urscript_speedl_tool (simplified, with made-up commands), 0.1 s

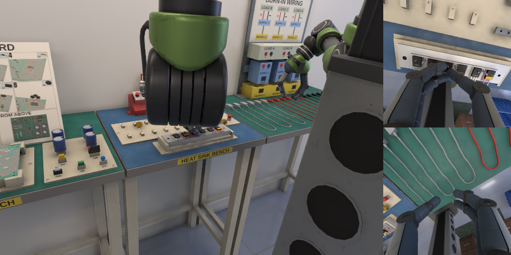R 400 279 925, 0 100 0, 100 0 -2, 24, tips 0 -21 146, 12 20 147, -12 20 147. L 37 344 707, 0 100 0, 82 0 57, 0, tips 0 8 144, 12 -9 147, -12 -4 145. Base. Camera 392, 3 43 90, 100 -7 0

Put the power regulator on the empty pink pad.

right: speedl(in_tool([0.000, 0.000, 0.000, 0.00, 0.00, 0.00]), a=5)
right: rq_move(206)
right: set_thumb([0.000, 0.000, 0.000])
right: set_index([0.000, 0.000, 0.000])
right: set_middle([0.000, 0.000, 0.000])
left: speedl(in_tool([0.000, 0.000, 0.000, 0.00, 0.00, 0.00]), a=5)
left: rq_move(255)
left: set_thumb([0.000, 0.028, 0.005])
left: set_index([0.000, -0.029, 0.006])
left: set_middle([0.000, -0.025, 0.000])
set_base([0.000, 0.000, 0.00])
